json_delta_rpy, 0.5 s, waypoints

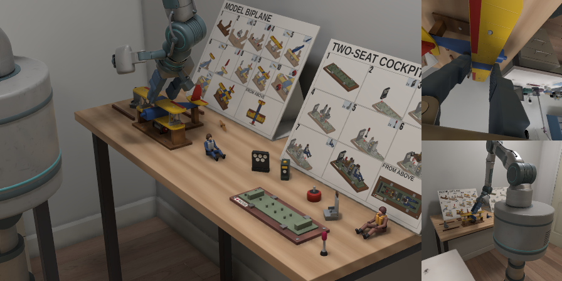R 481 -55 119, 9 61 -79, -96 27 10, 41. Base. Camera -704 -1334 726, 68 62 -39, 66 -75 -4

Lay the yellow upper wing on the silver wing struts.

{"arm": {"position": {"x": -0.1, "y": 0.7, "z": -0.3}, "rotation": {"roll": 0.3, "pitch": 0.5, "yaw": 0.0}, "grip": 0.57}, "base": {"forward": 0.2, "left": 0.0, "turn_left": 0.0}}
